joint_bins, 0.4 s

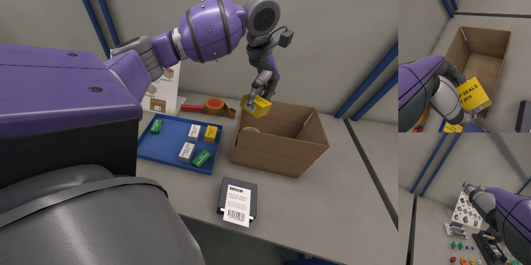R joints 36 100 -39 120 32 -16 64, 467 -369 331, 49 8 -87, 85 15 50, 30, tips 55 104 74, 26 144 97, 4 153 102, -18 147 95. L joints 80 58 -56 100 80 -90 33, 455 252 306, -36 -10 -93, -93 13 35, 46, tips 15 -15 124, 22 -76 125, 4 -76 125, -13 -74 122. Torso joints 528. Base. Head 51 48. Camera 68 61 602, 42 52 -75, 77 -63 0

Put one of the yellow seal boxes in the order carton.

129 129 128 128 128 128 129 78 128 128 128 128 128 128 128 128 128 128 128 128 145 86 116 77 139 126 43 84 128 128 128 128 128 128 128 128 128 128 128 128 127 128 128 128 128 128
